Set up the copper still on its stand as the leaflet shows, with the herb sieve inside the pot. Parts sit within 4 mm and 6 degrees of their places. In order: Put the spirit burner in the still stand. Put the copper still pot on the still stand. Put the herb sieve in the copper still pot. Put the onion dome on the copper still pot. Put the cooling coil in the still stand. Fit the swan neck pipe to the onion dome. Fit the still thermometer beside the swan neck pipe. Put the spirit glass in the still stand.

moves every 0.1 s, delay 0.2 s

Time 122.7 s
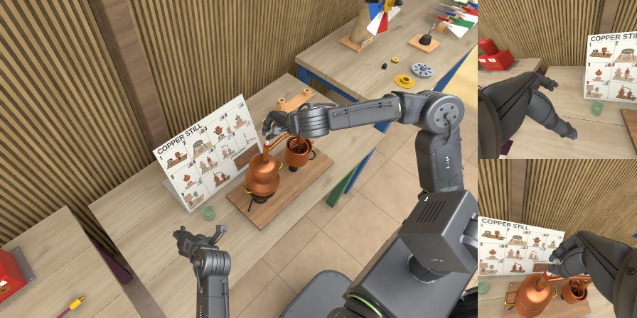C555 R524675395467594501479492598007t513528605i520546605m505550606r491536547l482535543e620634378 L471716335516585550595500470081t512510603i520412605m505411605r492466556l482467550e496686230

R511470500t500489499i500513500m500511499r500499504l501497503
R511465500t500485499i500517500m500514499r500499503l500499503
R509463500t500483500i500518500m500516500r500499505l500499505e503494493
R506467499t500486500i500515500m500513500r500499504e500495492
R503475499r500499504l501499503e498496493
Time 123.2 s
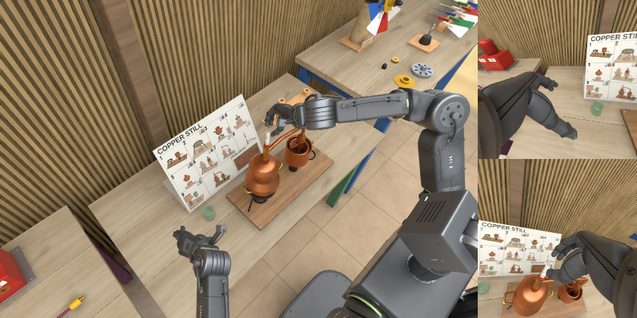C555 R527665396467594501479492598035t512515604i520563605m505564605r492535551l482534546e623633377 L471716335516585550595500470081t512510603i520412605m505411605r492466556l482467550e496686230

R502485499r500500502
Rr500500501
Rl500500501
hold
hold
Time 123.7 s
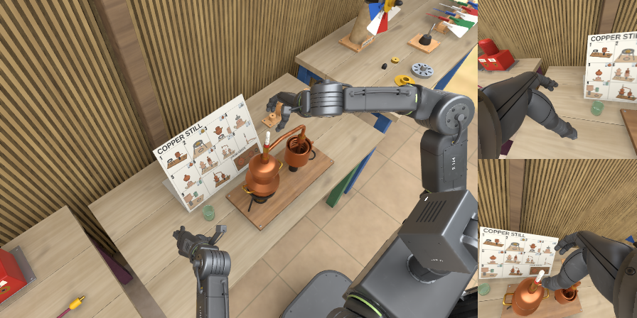C555 R528657395467594500479492598058t512504604i520574605m505574605r492534555l482533549e623632375 L471716335516585550595500470081t512510603i520412605m505411605r492466556l482467550e496685230

B499503500
B496512500
B491524500
B486537500
B482547500
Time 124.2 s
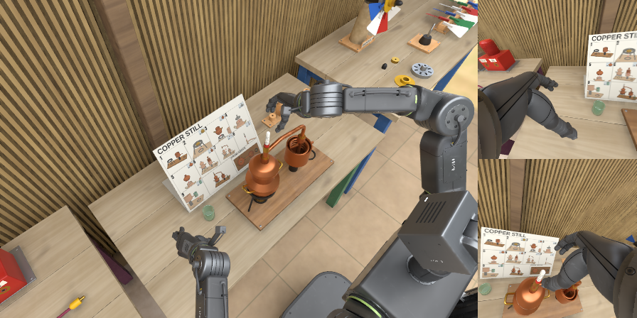C555 R526657392466594500479493598058t512504604i520575605m505575605r492534555l482533550e621632370 L469716332516585550595500470081t512510603i520412605m505411605r492466556l482467550e494686226

B480554500
B479557501
B479557501
B480553500
B482546500
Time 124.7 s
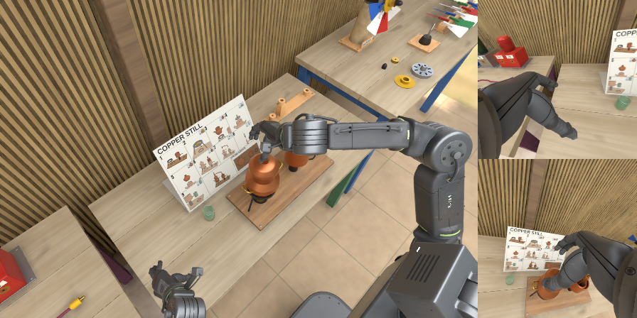C555 R511657364467594501479492597058t512504604i520575605m505575605r492534555l482533550e607632344 L454716303516585550595500470081t512510603i520412605m505411605r492466556l482467550e480685199

B486537500
B491526500
B495513500
hold
hold
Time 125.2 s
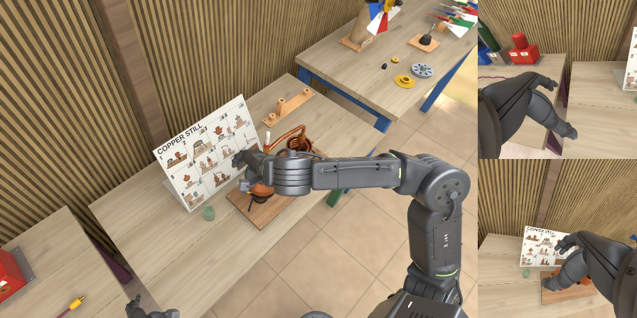C555 R503657347467594501479492597058t512504604i520575605m505575605r492534555l482533550e599632328 L446716287516585551595500470081t512510603i520412605m505411605r492466556l482467550e471685183

hold
hold
hold
hold
hold
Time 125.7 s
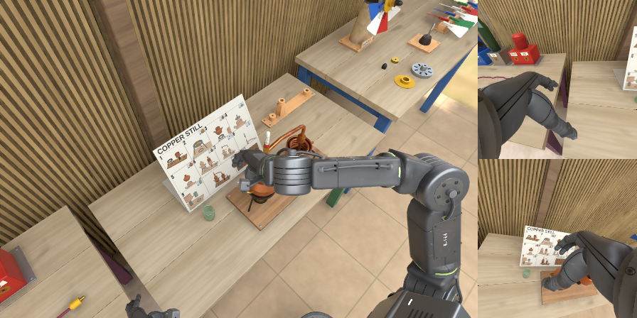C555 R503657348467594501479492597058t512504604i520575605m505575605r492534555l482533550e598632327 L446716287516585550595500470081t512510603i520412605m505411605r492466556l482467550e472686183

hold
hold
hold
R503507498500501501500
R506517496500502501500
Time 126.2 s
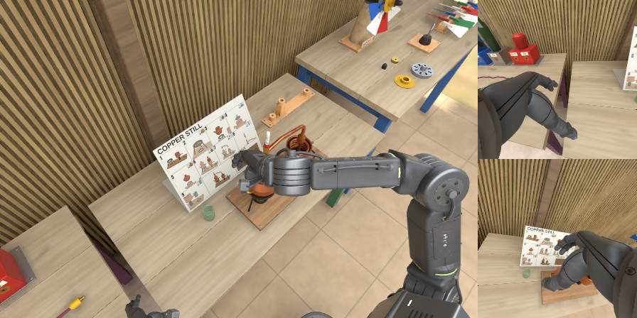C555 R503657348467594501479492597058t512504604i520575605m505575605r492534555l482533550e598632327 L446716287516585550595500470081t512510603i520412605m505411605r492466556l482467550e472685183

R509531493499503502500
R511543490499504503500
R512554488499505504500e508500503
R513561486499506505500e505499501
R512566485498507505500
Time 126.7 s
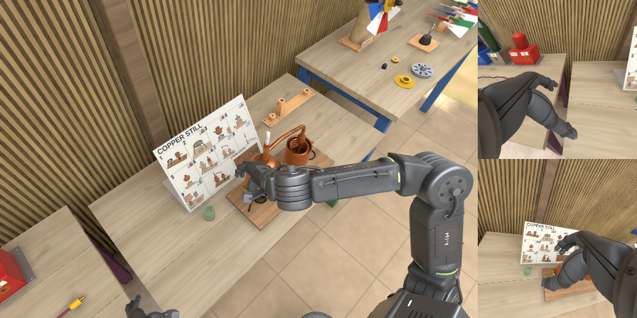C555 R506670345464593502484492598058t512504604i520575605m505575605r492534555l482533550e602632329 L446716287516585550595500470081t512510603i520412605m505411605r492466556l482467550e472685183

R512567485498507505500e491508510
R509568486498508505500e483512511
R506568487498508505500e476514509
R502569488498508506500e468519510
R498568488498508506500e461526513
